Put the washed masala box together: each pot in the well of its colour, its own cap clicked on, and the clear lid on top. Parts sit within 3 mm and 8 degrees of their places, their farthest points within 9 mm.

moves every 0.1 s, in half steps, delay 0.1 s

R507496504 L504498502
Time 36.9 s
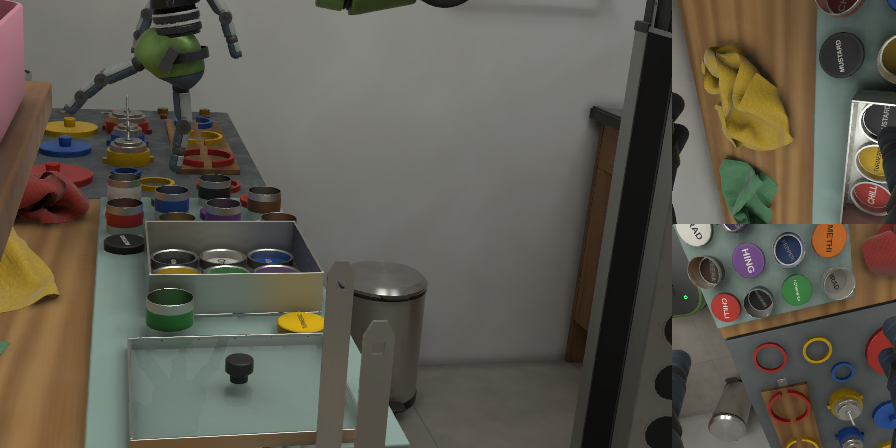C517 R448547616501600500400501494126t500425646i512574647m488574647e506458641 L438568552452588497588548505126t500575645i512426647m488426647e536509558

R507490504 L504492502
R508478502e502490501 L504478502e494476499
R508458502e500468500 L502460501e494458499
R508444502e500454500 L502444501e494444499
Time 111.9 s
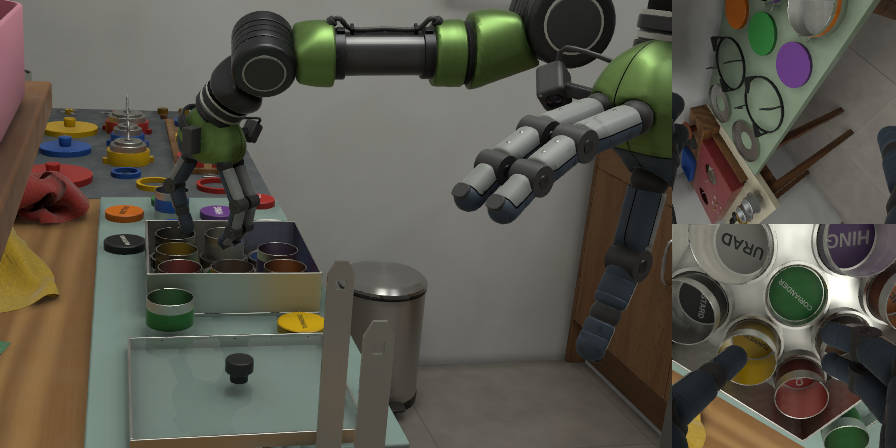C517 R467592526500600501585500447050t500466645i512533647m488533646e567521527 L532543370446572457557569544126t500575645i512426647m488426647e617517437

R479498363
R481496369
R485496387
R487496411
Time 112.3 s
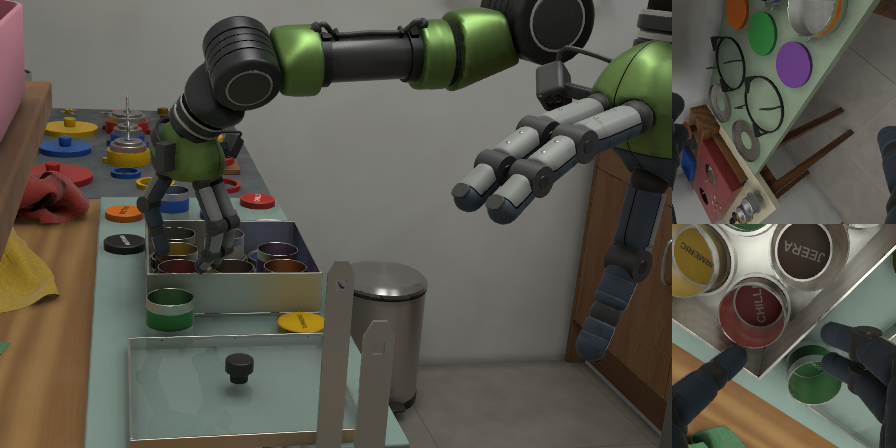C517 R463592502500600501585500447050t500466645i512533647m488533646e556520521 L532543370446572457557569544126t500575645i512426647m488426647e617517437

R493498446
hold
R500498491
hold
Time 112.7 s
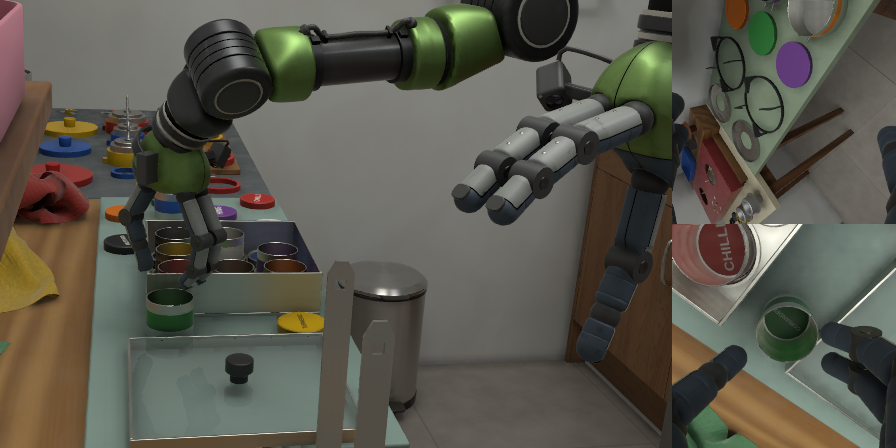C517 R461591493500600501585500447050t500466645i512533647m488533646e553519519 L532543370445572457557569544126t500575645i512426647m488426647e617517437

hold
hold
R504520502t500497500i500504500m500503500
R504538502
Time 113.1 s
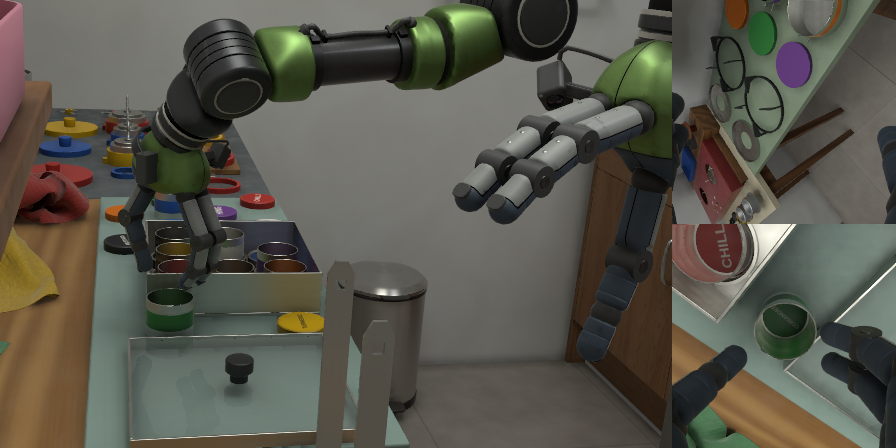C517 R461592492500600500585500447051t500465645i512534647m488534646e553519519 L532543370445572457557569544126t500575645i512426647m488426647e617517437

R503548504499500502500i500503500
R503544504
R501530503
R502514501
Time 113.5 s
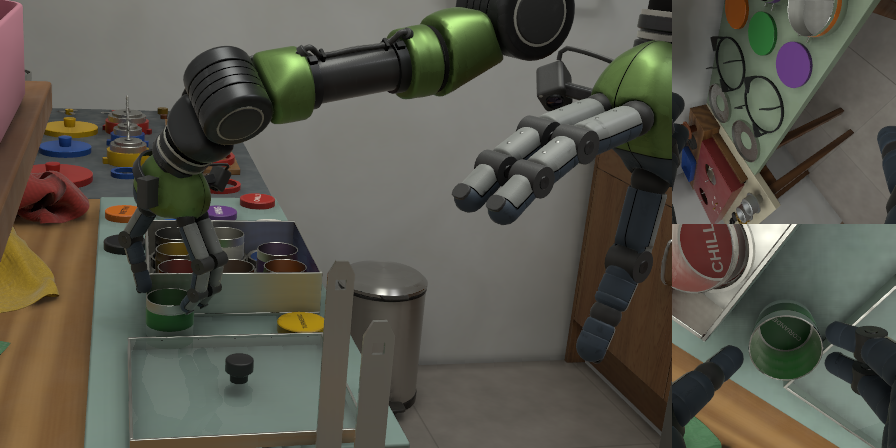C517 R462599493500600500585500447056t500463645i512536647m488536646e552519518 L532543370445572457557569544126t500575645i512426647m488426647e617517437

hold
hold
Rt500504500i500496500m500496500
Rt500505500i500495500m500495500
Ri500495500
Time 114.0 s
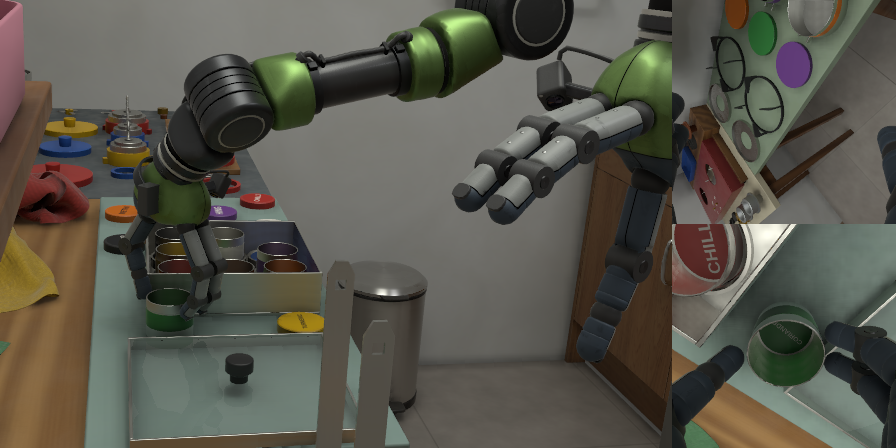C517 R462600493500600500585500447053t500465645i512535647m488534646e552519518 L532543370445572457557569544126t500575645i512426647m488426647e617517437

Rt500504500i500495500m500495500
Rt500504500i500495500m500495500
Rt500500501i500499500m500500501
Rt500504499i500497499m500498499
Rt500509498i500494498m500494498
R502496501t500512497i500492498m500492498
R502476501
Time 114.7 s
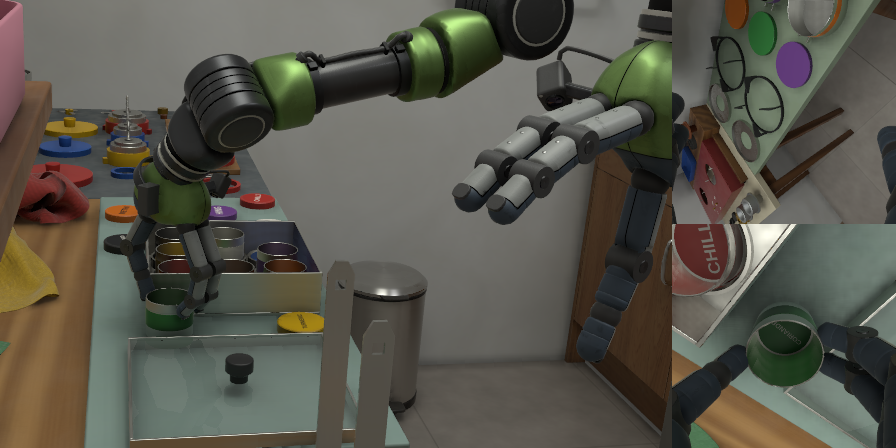C517 R462600493500600500585500447044t500469645i512530646m488530646e552519518 L532543370445572457557569544126t500575645i512426647m488426647e617517437

R504448502i500491499m500492499
R504416509
R510398524500502500500i500491498
R518416558
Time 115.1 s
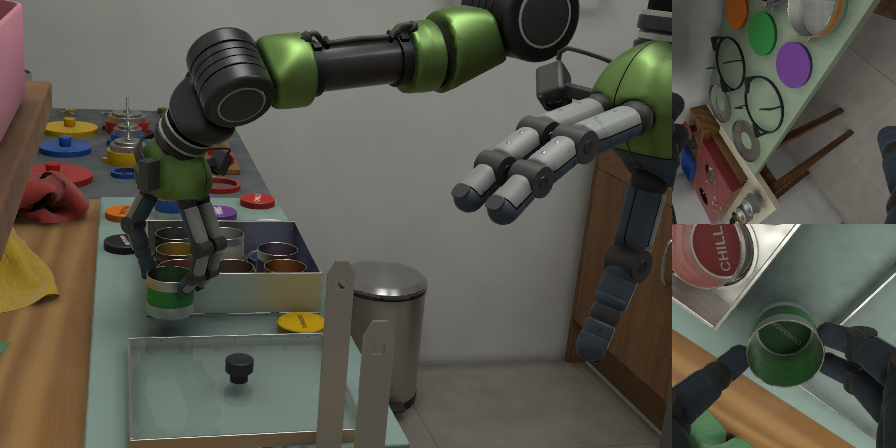C517 R462589494499600500585500447044t500469645i512530647m488530647e555519520 L532543370445572457557569544126t500575645i512426647m488426647e617517437

R529448592501504498500
R537482619
R541498630
R540506634500504500500
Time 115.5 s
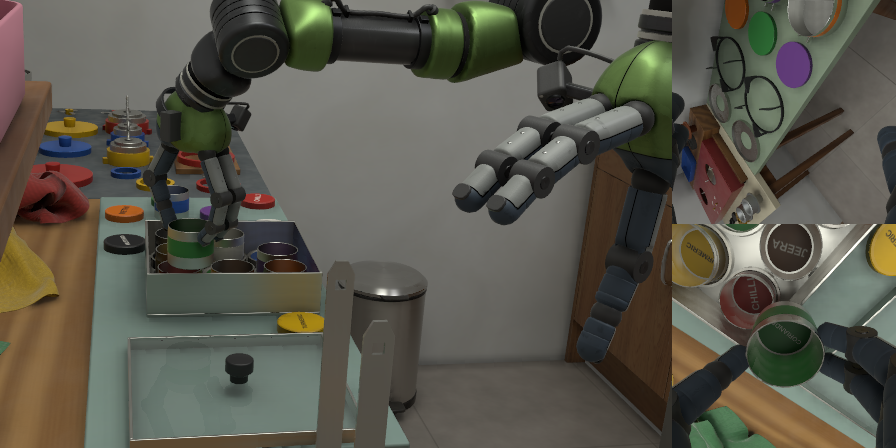C517 R467583510500600500584500446044t500469645i512530647m488530647e564521525 L532543370445572457557569544126t500575645i512426647m488426647e617517437

R541508630
R535508611
R528506586
R518502554
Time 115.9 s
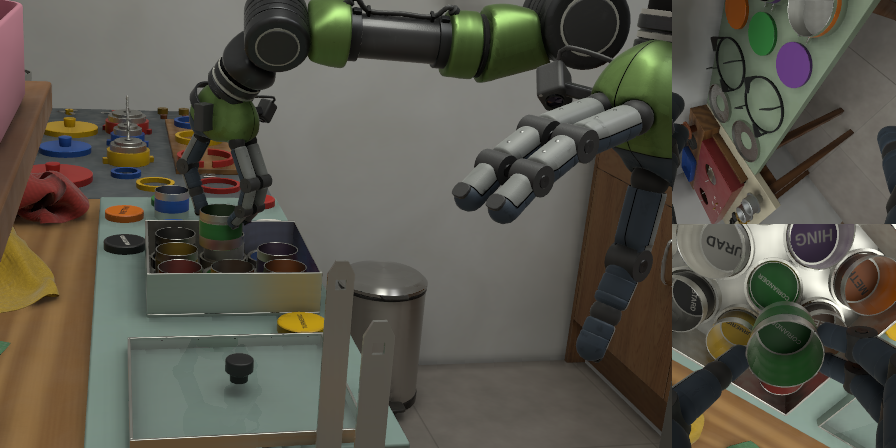C517 R472584528500600499583499444044t500469645i512530647m488530647e571521527 L532543370445572457557569544126t500575645i512426647m488426647e617517437

hold
hold
hold
hold
R502522501
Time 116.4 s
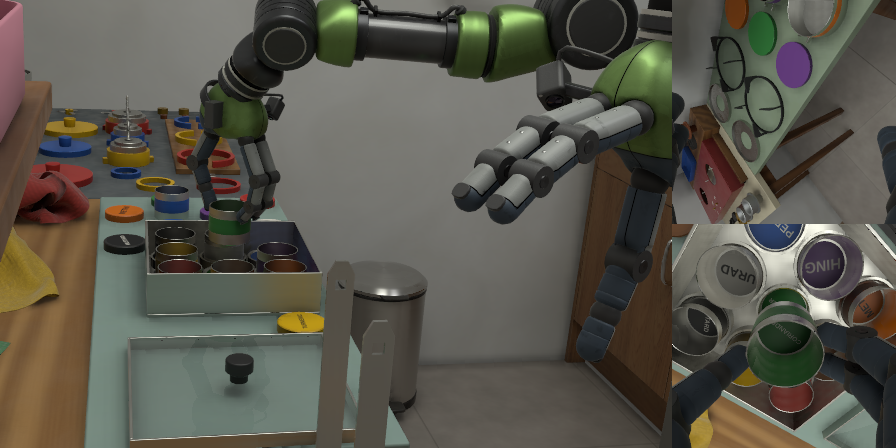C517 R474585532500600500583500444044t500469645i512530647m488530647e574521528 L532543370445572457557569544126t500575645i512426647m488426647e617517437

R502546501502502501500
R502562501
R502562501
R502554501500500500500
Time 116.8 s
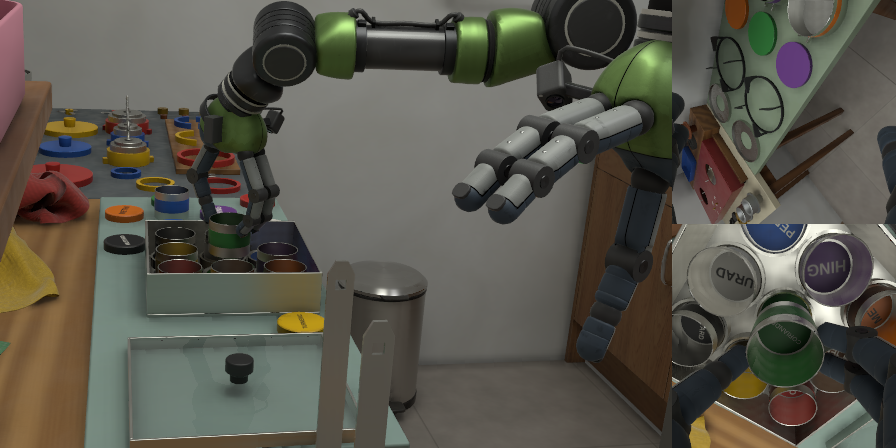C517 R474590533500600500583500444044t500469645i512530647m488530647e574521528 L532543370445572457557569544126t500575645i512426647m488426647e617517437

R502544501
hold
hold
R503504499
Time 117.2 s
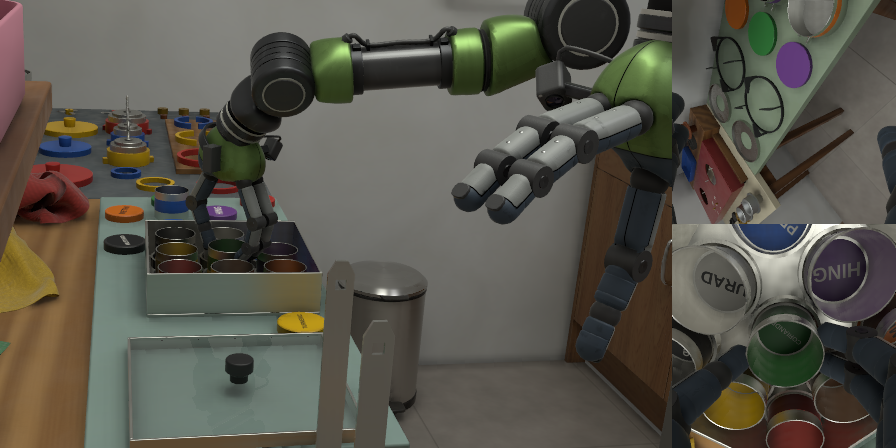C517 R474598533500600500583500444044t500469645i512530647m488530647e572521528 L532543370445572457557569544126t500575645i512426647m488426647e617517437

hold
hold
R502498501
Rt500505499i500496499m500496499
R504498500t500499500i500499500m500499500
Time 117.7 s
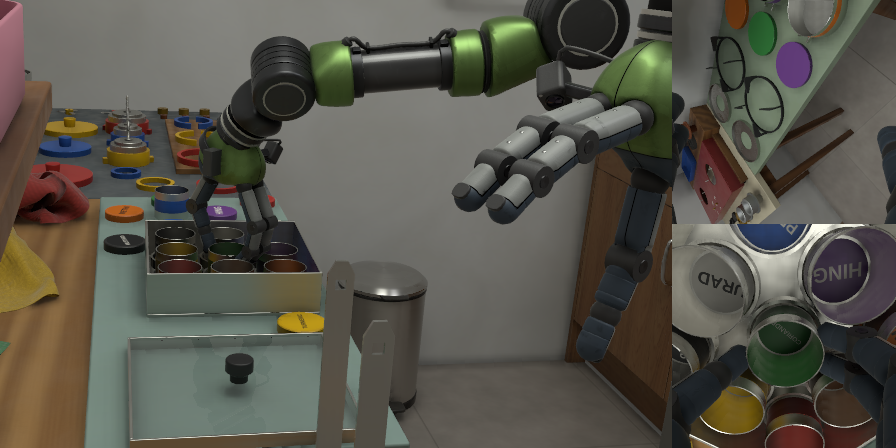C517 R474599533500600500583500444044t500469645i512530647m488530647e572521528 L532543370445572457557569544126t500575645i512426647m488426647e617517437

Rt500498500i500501500m500502500
Rt500498500i500502500m500503500
R503494499i500502500m500502500
R503488499
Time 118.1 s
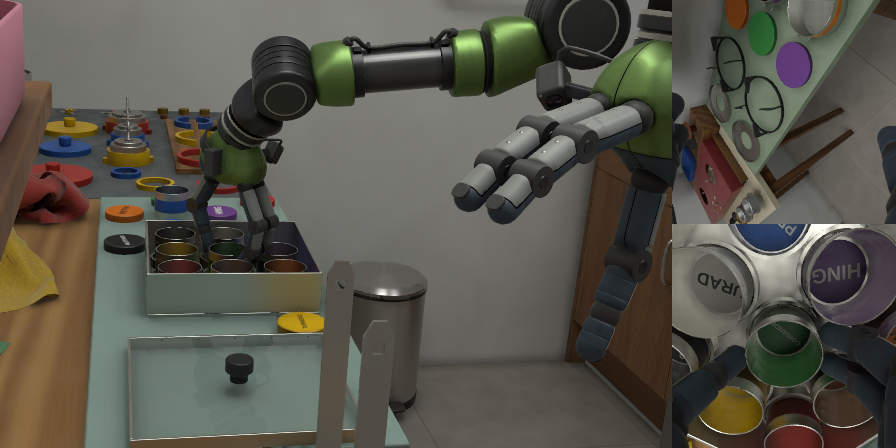C517 R474599533500600500583500444049t500466645i512532647m488532647e572521528 L532543370445572457557569544126t500575645i512426647m488426647e617517437

R503474499
R502460501
R496458511500502500500i500501500m500501500
R488470530500506500500
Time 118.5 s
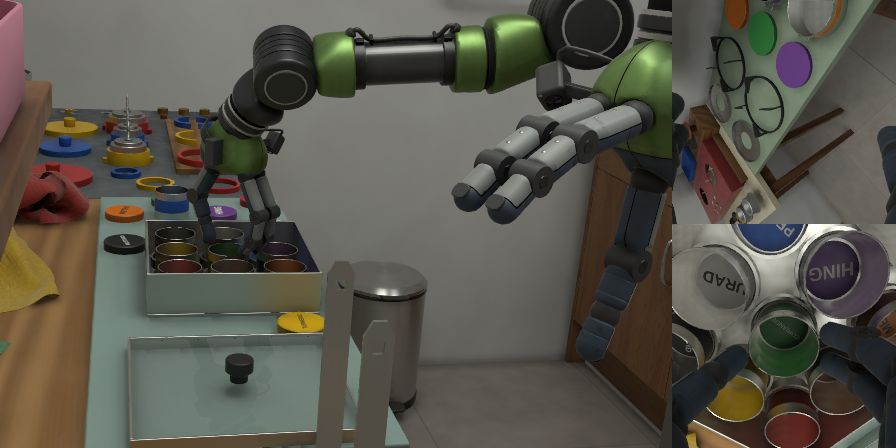C517 R474594533500600500583500444049t500466645i512533647m488533647e573521528 L532543370445572457557569544126t500575645i512426647m488426647e617517437

R476484555500512500500
R465494584500518500500t500499501
R456498604500524500500
R452498615500528500500
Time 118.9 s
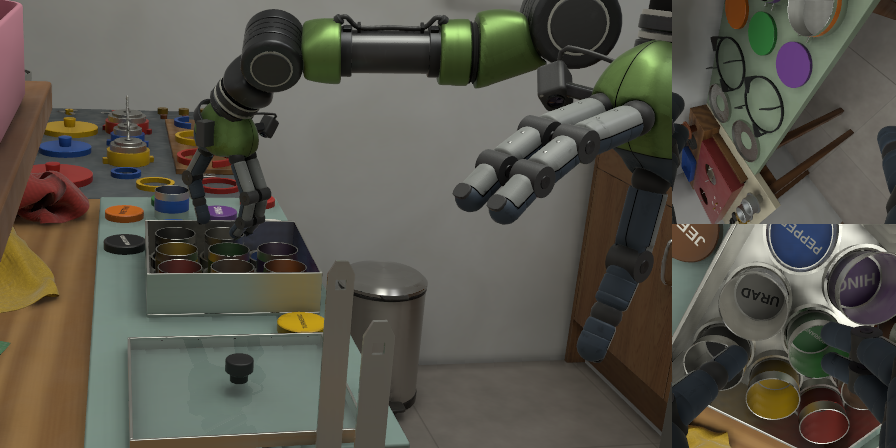C517 R469592544500600500577500437050t500465646i512533647m488533647e567521528 L532543370445572457557569544126t500575645i512426647m488426647e617517437

R451498619500530500500
R450496621500530500500
R450496621502532501500
R450496621502532501500
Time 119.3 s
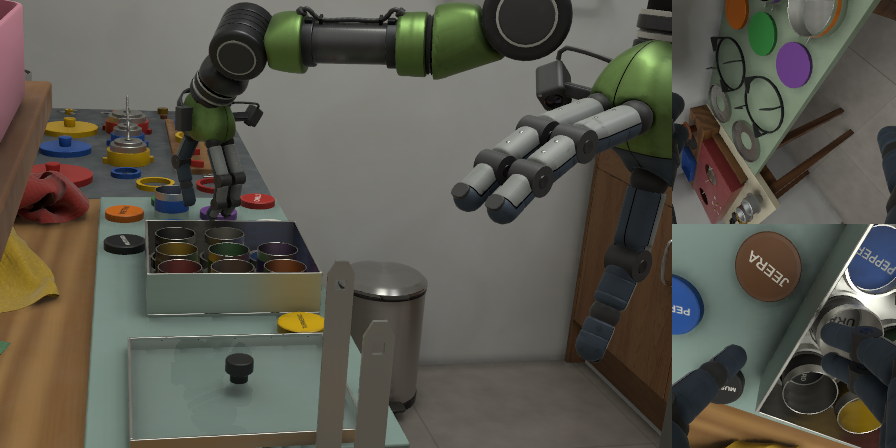C517 R461592564501600499566499424051t500465646i512533647m488533647e555520532 L532543370445572457557569544126t500575645i512426647m488426647e617517437

R450496621502532501500
R450496621502532501500
R451496619502530501500
R451496619502528501500
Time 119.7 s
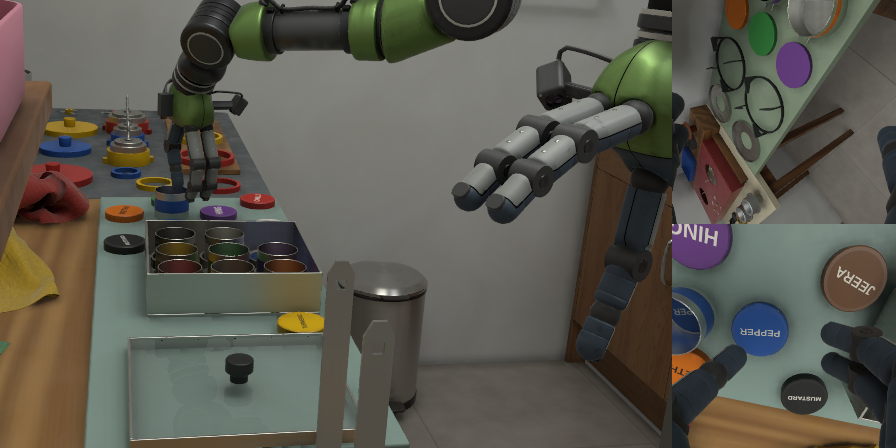C517 R452592583500600499551499414051t500465646i512533647m488533647e540515539 L532543370445572457557569544126t500575645i512426647m488426647e617517437

R457494607502524501500
R465494588500520500500
R478496561
R489496533
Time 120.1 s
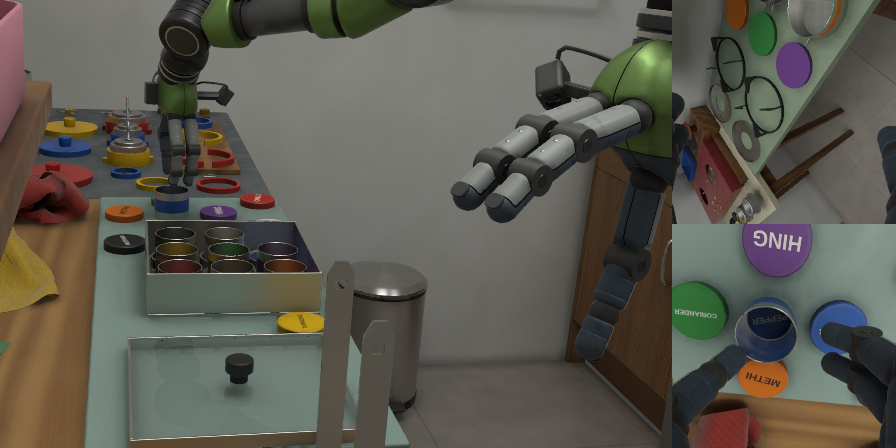C517 R446592599500600499540499408051t500465646i512533647m488533647e527507548 L532543371445572457557569544126t500575645i512426647m488426647e617517437

R498496512502504501500
R502496501502502501500
hold
hold
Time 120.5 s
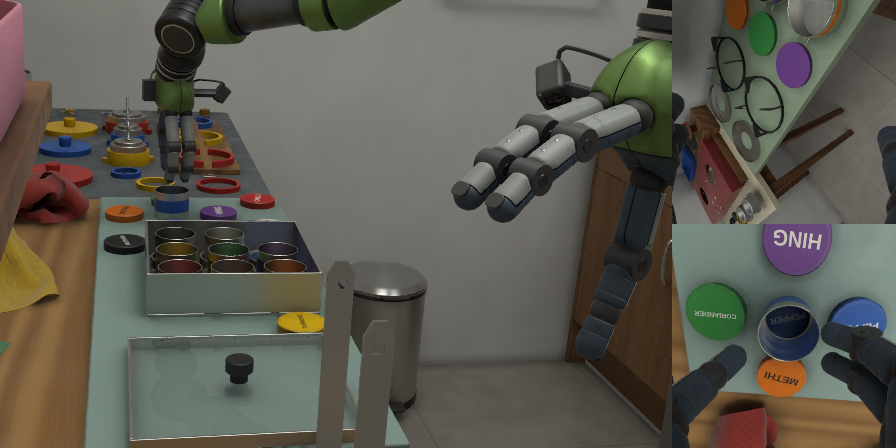C517 R445591600500600500539500408051t500465646i512533647m488533647e526506549 L532543371445572457557569544126t500575645i512426647m488426647e617517437

hold
hold
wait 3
R503518495t500497500i500503500m500503500
R504536493
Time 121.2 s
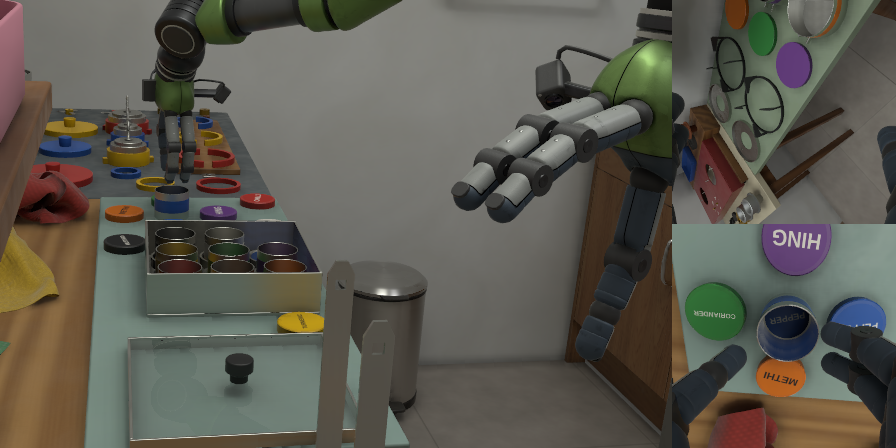C517 R445592600500600500539500408052t500465646i512534647m488534647e526506549 L532543371445572457557569544126t500575645i512426647m488426647e617517437

R504546493i500503500m500503500
R502540496
R501528498
hold
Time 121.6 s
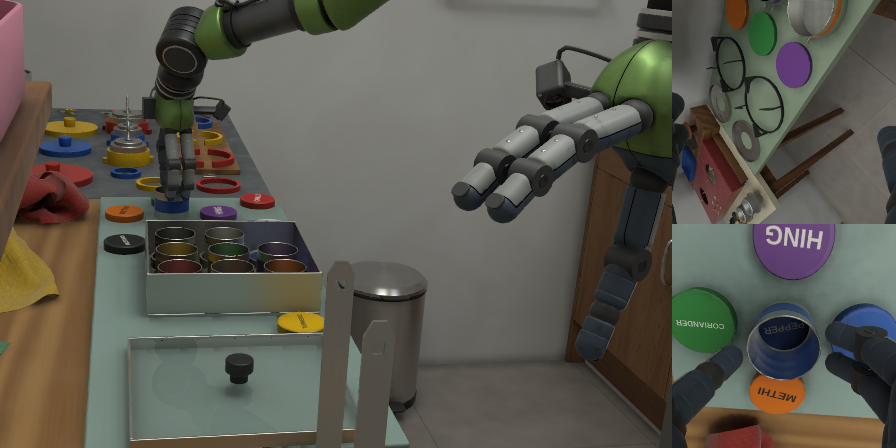C517 R445599600500600500539500408056t500463646i512536647m488536647e522503551 L532543371445572457557569544126t500575645i512426647m488426647e617517437

hold
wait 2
Rt500504500i500496500m500496500
Rt500505500i500495500m500495500
Rt500505500i500495500m500495500
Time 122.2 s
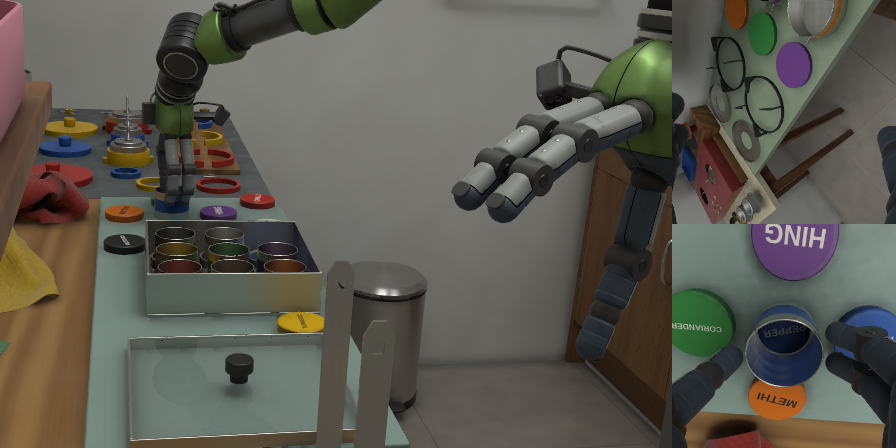C517 R445600600500600500539500408053t500464646i512535647m488535647e521503551 L532543371445572457557569544126t500575645i512426647m488426647e617517437

Rt500506500i500495500m500495500
Rt500506500i500495500m500495500
Rt500502500i500499500m500499500
Rt500505498i500496499m500496499
Rt500510497i500493498m500493498
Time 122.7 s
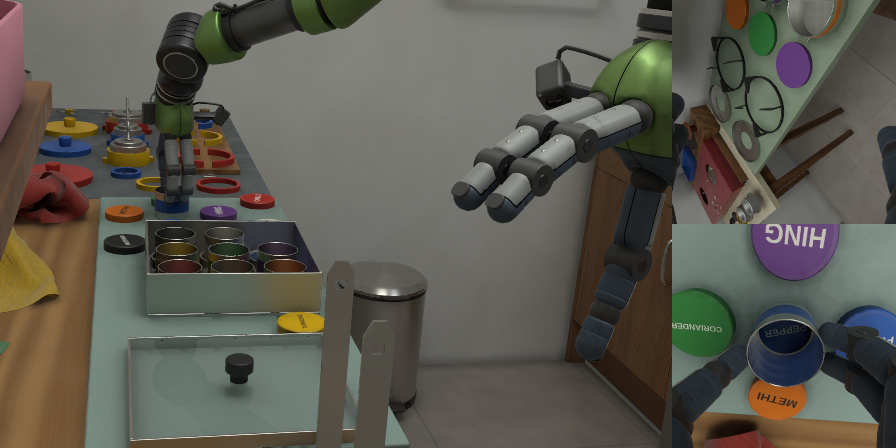C517 R445600600500600500539500408046t500468646i512531647m488531647e521503551 L532543371445572457557569544126t500575645i512426647m488426647e617517437

R503494499t500512497i500491498m500491498
R503474499
R505448496500502500500i500491498m500491498
R517424482500512500500
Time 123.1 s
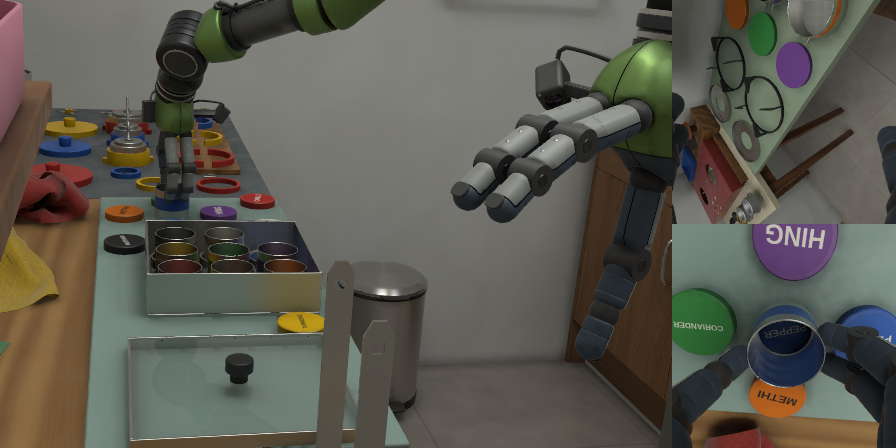C517 R445597600500600500539500408044t500469645i512531646m488531646e524505550 L532543371446572457557569544126t500575645i512426647m488426647e617517437

R532410463500524500500
R552426442500534500500
R566450427500542500500
R572476419500546500500
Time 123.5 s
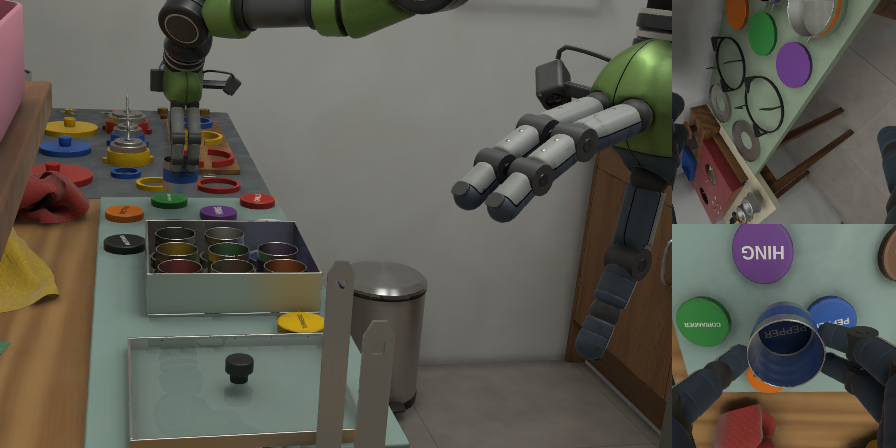C517 R450586594500600500527500404044t500469645i512530646m488531646e532510545 L532543371446572457557570544126t500575645i512426647m488426647e618517437

R572488419500548500500
R571496420501550498500
R571500420499550497500
R571500420498550499500
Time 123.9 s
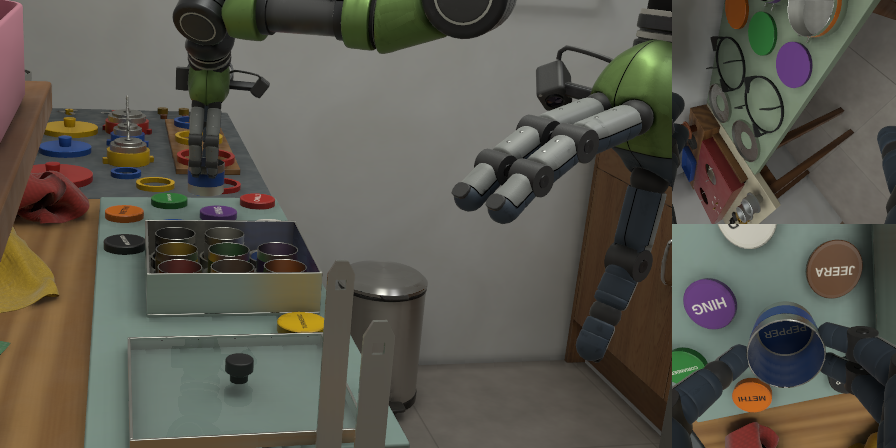C517 R463584579500600501496501400044t500469645i512530646m488531646e544517536 L532543370446572457557569544126t500575645i512426647m488426647e617517437

R570500422498548499500
R571500420500548500500
R571500420500548500500
R573500417498548499500
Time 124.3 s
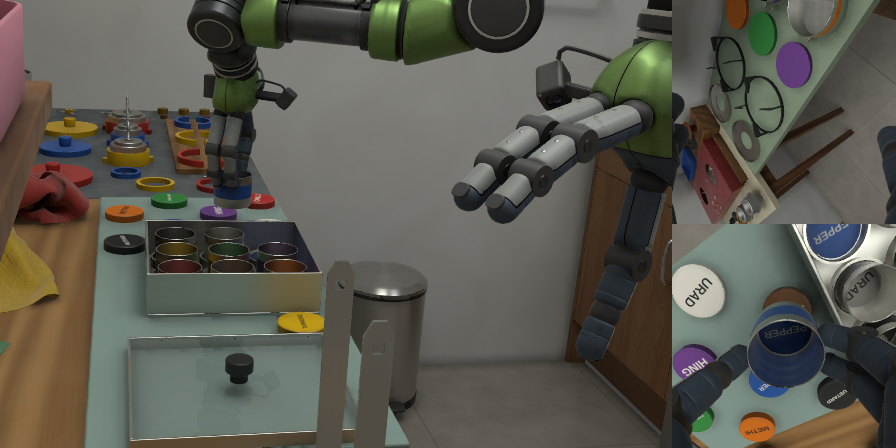C517 R474584566499600501469500405044t500469645i512530646m488531646e553519531 L532543370446572457557569544126t500575645i512426647m488426647e617517437

R573500417498546499500
R567500425499540497500
R555500441499532497500
R536498463
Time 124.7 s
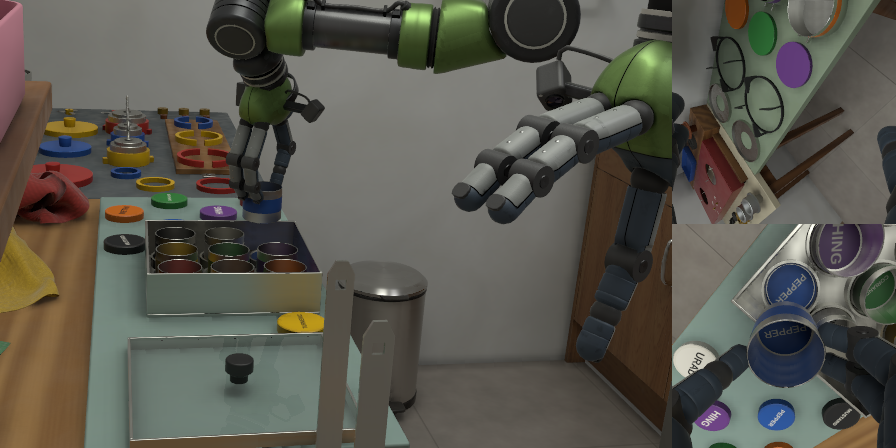C517 R484584555500600501450500414044t500469645i512530646m488531646e560520529 L532543370446572457557569544126t500575645i512426647m488426647e617517437

R520498481498510499500
hold
hold
hold
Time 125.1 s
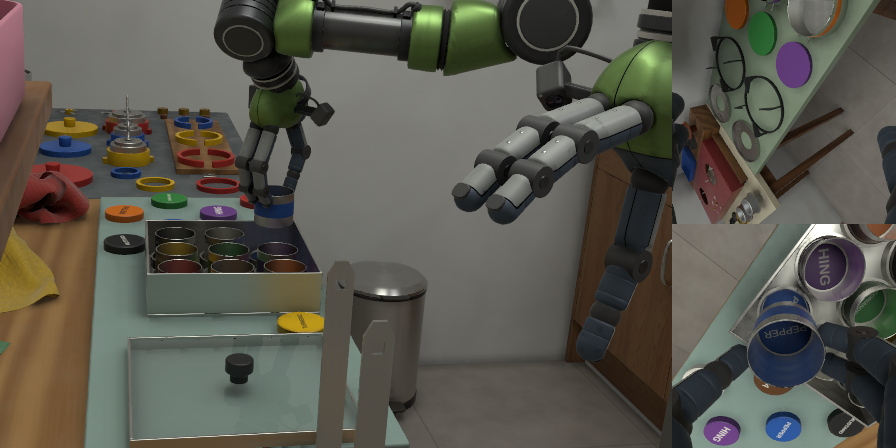C517 R487584551500600500444500417044t500469645i512530646m488531646e562521528 L532543370445572457557569544126t500575645i512426647m488426647e617517437

R502524501
R502548501
R502564501
R500564500
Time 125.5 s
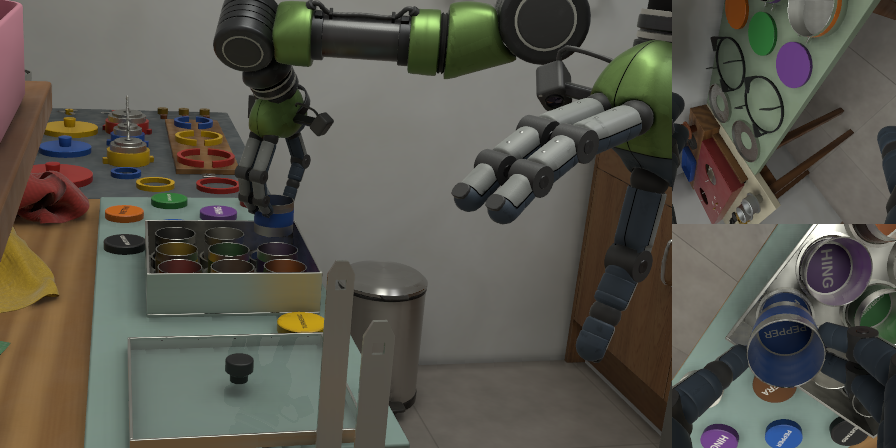C517 R487590551501600500444501417044t500469645i512530646m488531646e561521529 L532543370445572457557569544126t500575645i512426647m488426647e617517437

R500556500
R500544500
R503528499
hold
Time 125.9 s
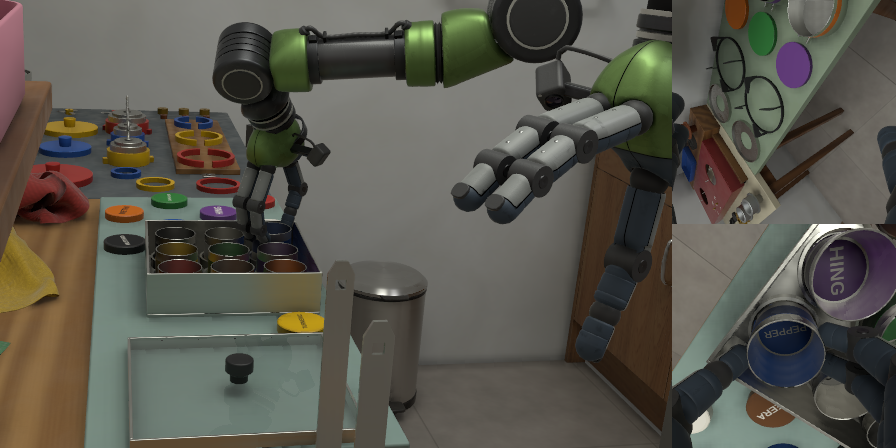C517 R487598551501600500444500417044t500469645i512530646m488531646e560520529 L532543370446572457557569544126t500575645i512426647m488426647e617517437

hold
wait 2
R501500498t500505499i500495499m500495499
R499500497t500499500i500499500m500499500
Rt500498500i500502500m500502500
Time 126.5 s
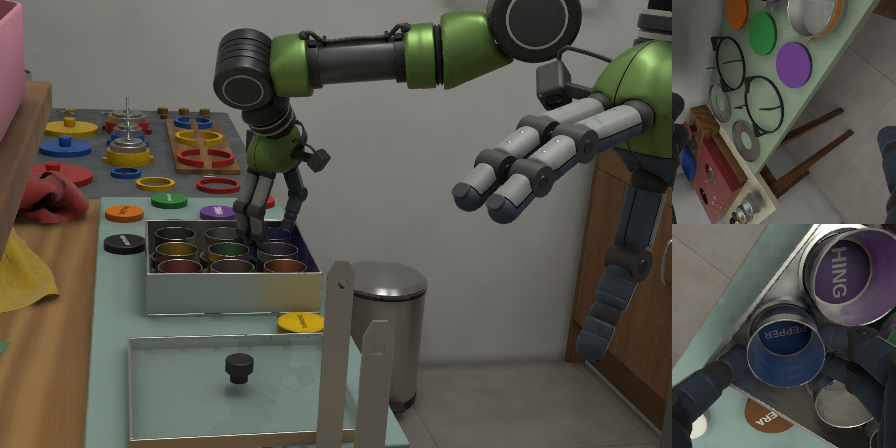C517 R486599551501600500444500417045t500468645i512531646m488531646e559520529 L532543370445572457557569544126t500575645i512426647m488426647e617517437

R501498498t500498500i500503500m500503500
R503492499
R503482499i500501500
R502466501m500499500
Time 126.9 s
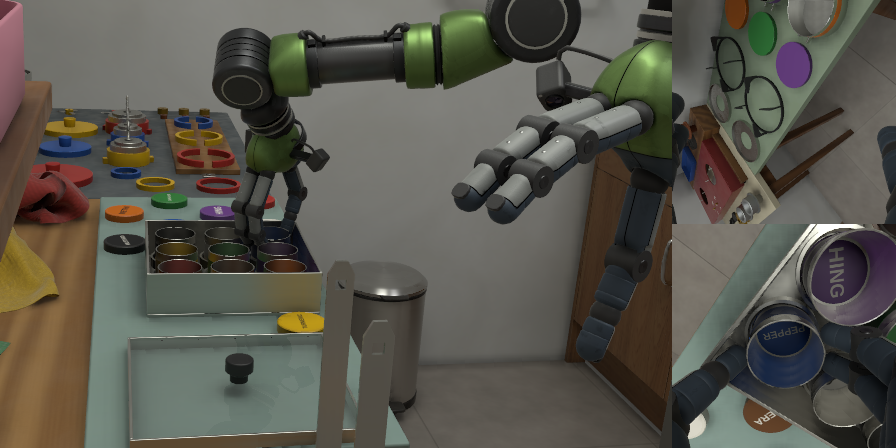C517 R486598551501600500444500417049t500467645i512533646m488533646e560521529 L532543370445572457557569544126t500575645i512426647m488426647e617517437

R499456502m500499500
R486464513499492502500
R469478527499484502500t500499500m500501500
R451490544499470502500
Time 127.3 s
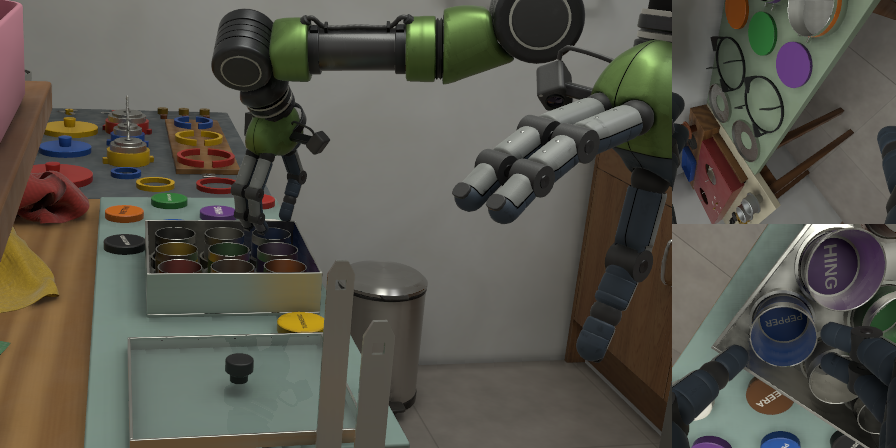C517 R484592552500600500447500415049t500466645i512533646m488533646e559520529 L532543370445572457557569544126t500575645i512426647m488426647e617517437

R438496555499462502500
R430498562499456502500
R430498562499454502500
R430498560499452502500
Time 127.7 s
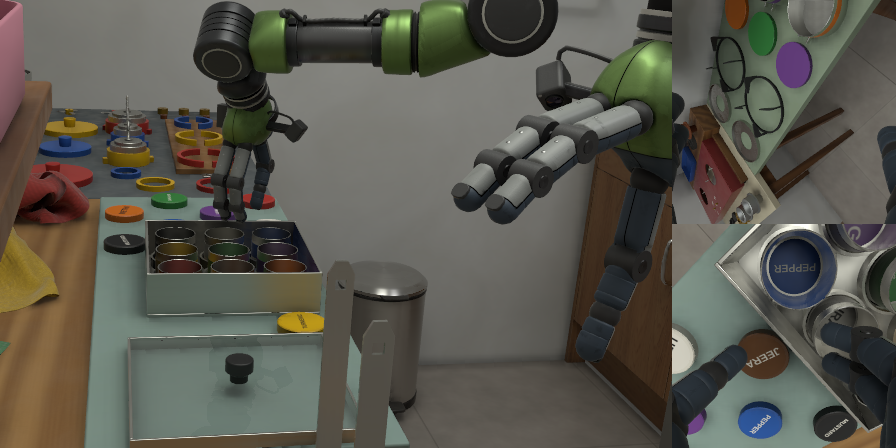C517 R474592562500600498467498405050t500466645i512533646m488534646e551519531 L532543370445572457557569544126t500575645i512426647m488426647e617517437

R430496560501452503500
R430496560502452501500
R430496560502452501500
R430496562502452501500
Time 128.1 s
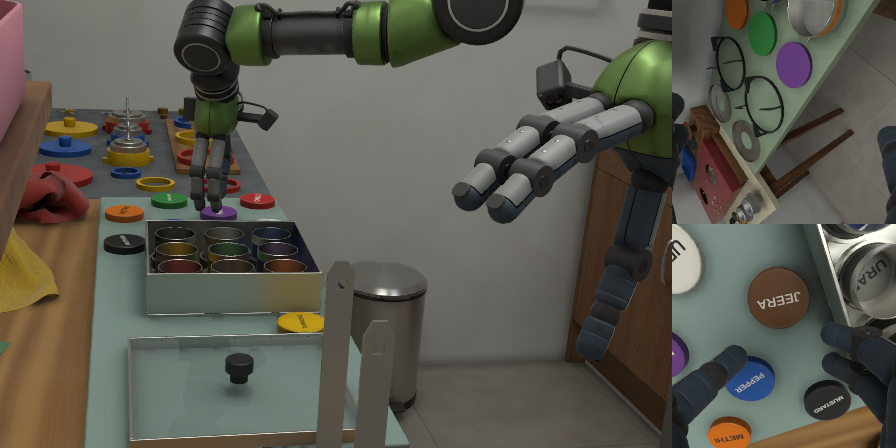C517 R462592571500600498494498400050t500466645i512533646m488534646e543516535 L532543370445572457557569544126t500575645i512426647m488426647e617517437

R430498562501452503500
R437496557501460503500
R447496546501468503500
R467496530502480501500
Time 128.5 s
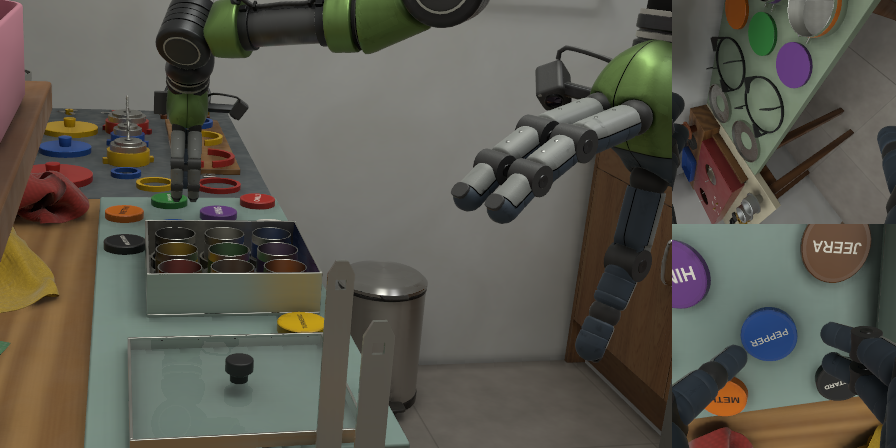C517 R451592581500600498518498402050t500466645i512533646m488534646e534512540 L532543371445572457557569544126t500575645i512426647m488426647e617517437

hold
hold
R500498500
hold
R501498498
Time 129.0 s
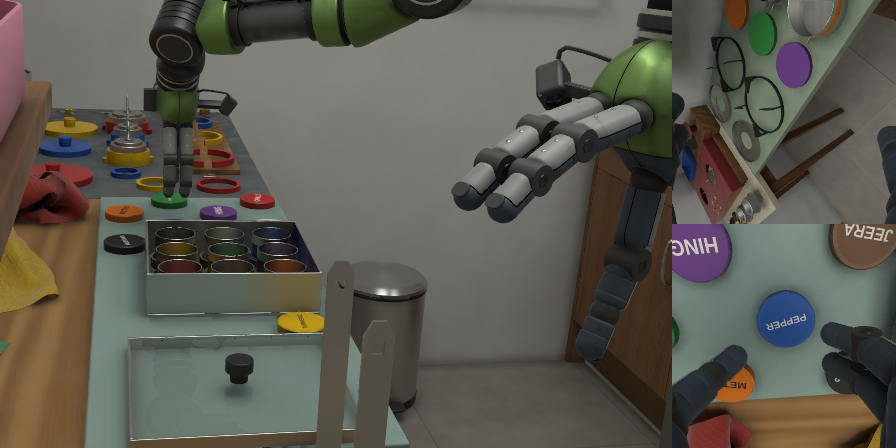C517 R449592583500600499523499403050t500466645i512533646m488534646e532511541 L532543371445572457557569544126t500575645i512426647m488426647e617517437

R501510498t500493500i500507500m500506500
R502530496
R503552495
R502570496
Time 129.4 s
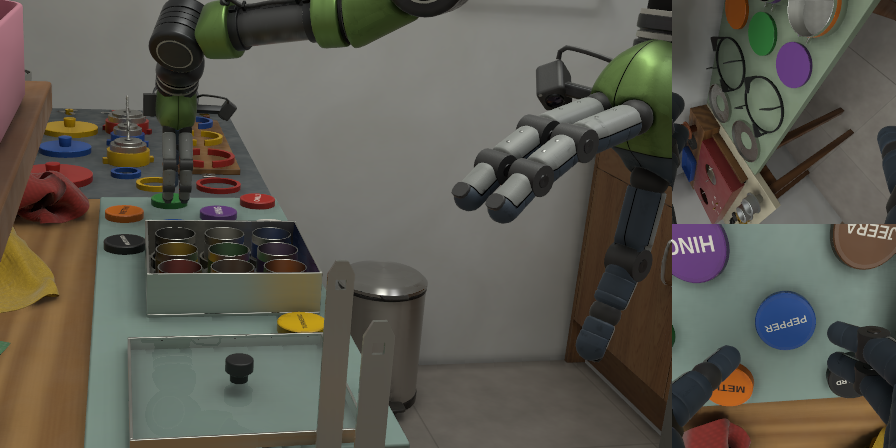C517 R449596583500600499522499403062t500460645i512539646m488539646e530510541 L532543371445572457557569544126t500575645i512426647m488426647e617517437

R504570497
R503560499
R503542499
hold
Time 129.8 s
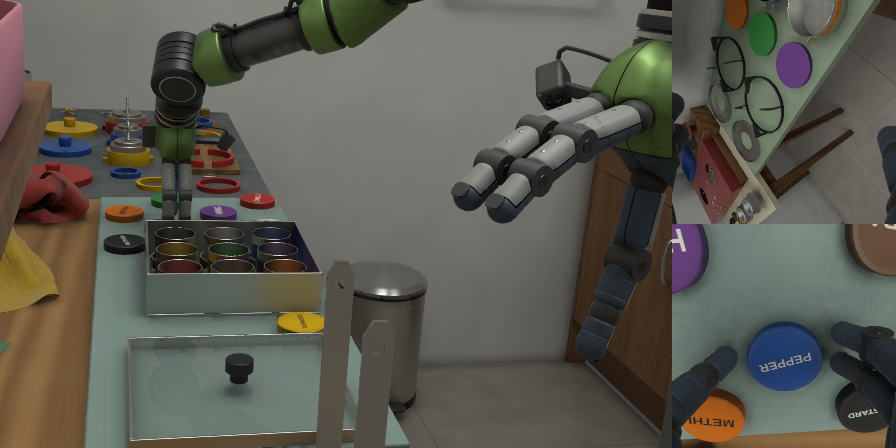C517 R449607582500600499522499403063t500459645i512540646m488539646e524507543 L532543371445572457557569544126t500575645i512426647m488426647e617517437

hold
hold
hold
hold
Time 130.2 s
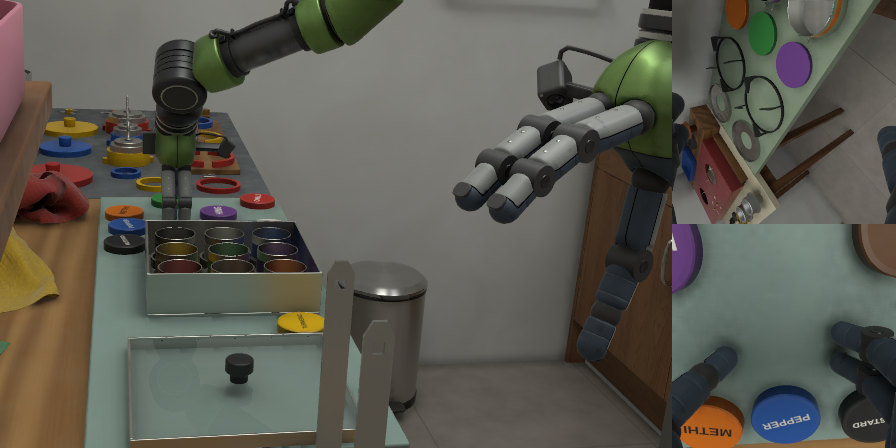C517 R449607582500600499522499403063t500459645i512539646m488539646e523506543 L532543370445572457557569544126t500575645i512426647m488426647e617517437

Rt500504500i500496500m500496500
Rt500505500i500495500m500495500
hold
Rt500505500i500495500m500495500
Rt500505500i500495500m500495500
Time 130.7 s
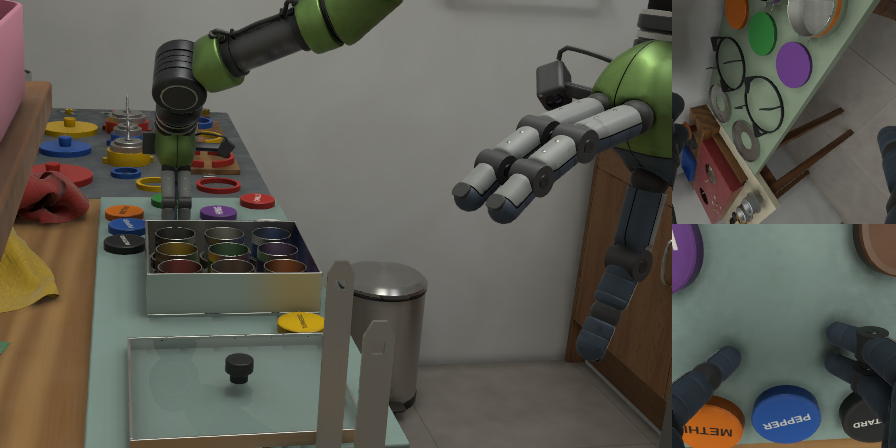C517 R449607583500600499522499403056t500462645i512536646m488534646e523506543 L532543370445572457557569544126t500575645i512426647m488426647e617517437

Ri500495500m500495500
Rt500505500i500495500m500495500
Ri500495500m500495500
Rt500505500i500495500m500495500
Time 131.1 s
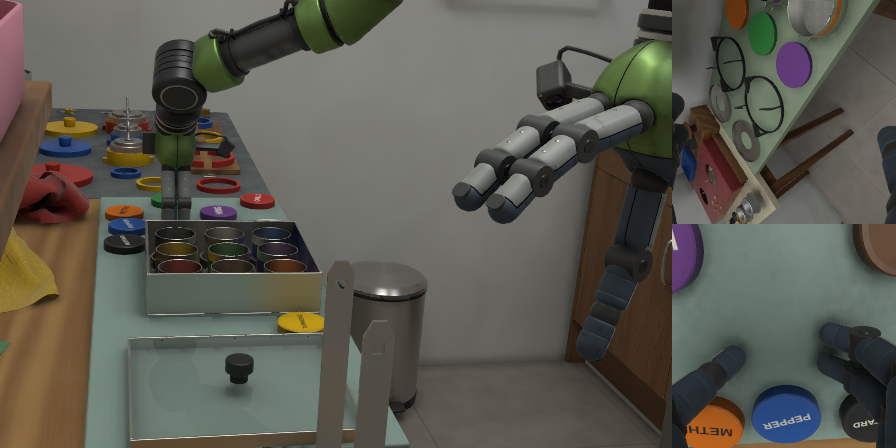C517 R449607583500600499522499403047t500466645i512531646m488529646e523506543 L532543370445572457557569544126t500575645i512426647m488426647e617517437

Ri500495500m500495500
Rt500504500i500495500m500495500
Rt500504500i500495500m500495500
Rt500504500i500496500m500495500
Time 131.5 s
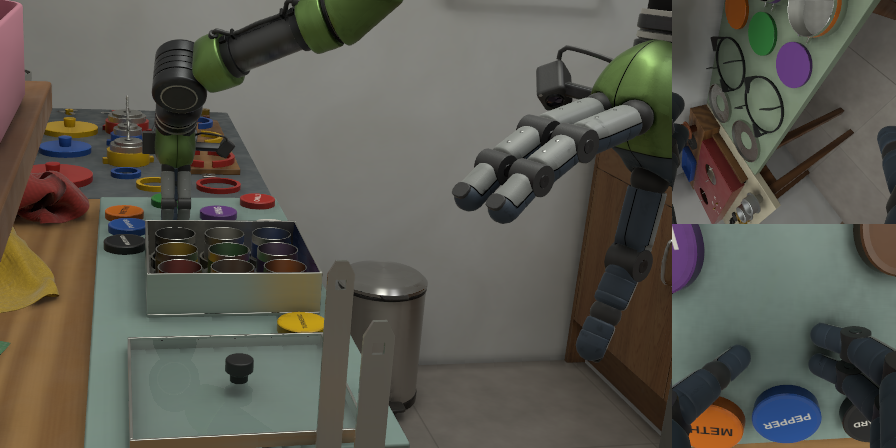C517 R449607583500600499522499403038t500469645i512525646m488523646e523506543 L532543370445572457557569544126t500575645i512426647m488426647e617517437

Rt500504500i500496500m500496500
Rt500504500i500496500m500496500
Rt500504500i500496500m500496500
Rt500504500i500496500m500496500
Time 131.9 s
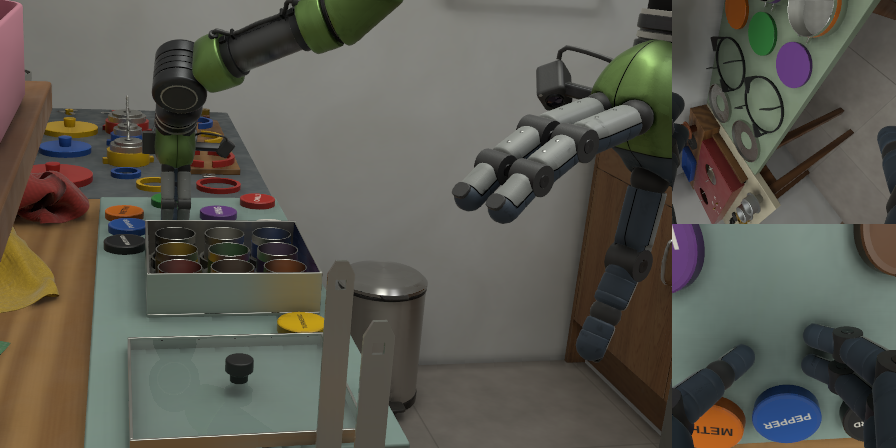C517 R449607583500600499522499403030t500472645i512520646m488518646e523506543 L532543370445572457557569544126t500575645i512426647m488426647e617517437

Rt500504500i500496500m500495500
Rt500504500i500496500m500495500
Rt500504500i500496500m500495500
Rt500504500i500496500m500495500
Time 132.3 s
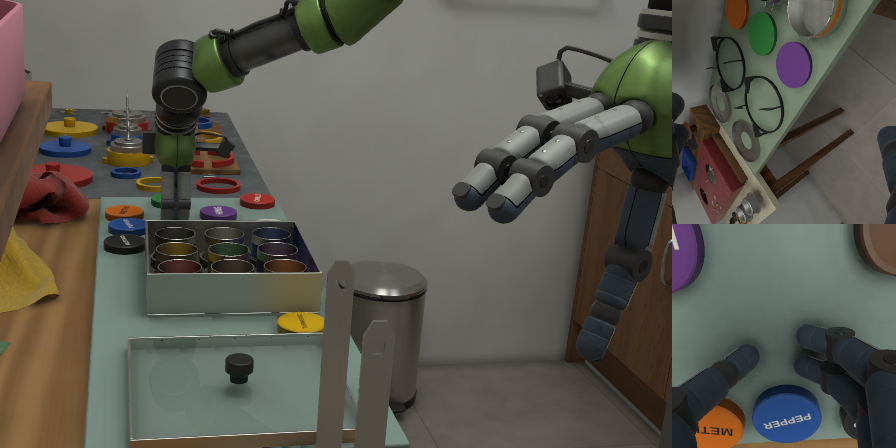C517 R449607583500600499523499403022t500475645i512516646m488512646e523506543 L532543370445572457557569544126t500575645i512426647m488426647e617517437

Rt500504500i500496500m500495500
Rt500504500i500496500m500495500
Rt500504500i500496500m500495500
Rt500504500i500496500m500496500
